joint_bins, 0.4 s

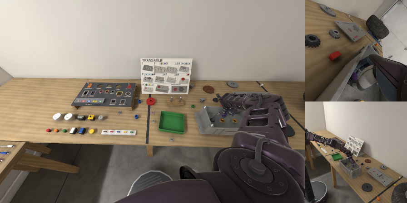R joints 64 70 -117 51 70 -49 112, 324 -665 48, 0 0 -100, -28 -96 0, 16, tips 13 24 105, 20 52 106, 5 53 105, -9 35 47, -18 35 43. Torso joints 805. Base. Head -20 50. Camera 123 -31 672, 60 -22 -77, -34 -94 0

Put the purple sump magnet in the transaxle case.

122 123 129 121 132 132 127 2 128 128 128 128 128 128 128 128 128 128 128 128 128 128 128 128 128 128 128 128 128
